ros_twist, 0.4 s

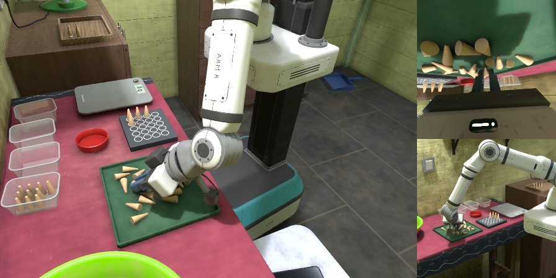R 574 281 27, 45 -59 -67, 80 60 0, 11. Base. Camera 715 721 506, -46 -64 -62, -83 56 4

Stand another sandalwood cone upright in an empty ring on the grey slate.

twist: {linear: {x: -0.028, y: -0.036, z: 0.045}, angular: {x: -0.40, y: 0.46, z: 0.57}}
gripper: {position: 0.008}
cmd_vel: {linear: {x: 0.000, y: 0.000}, angular: {z: 0.000}}
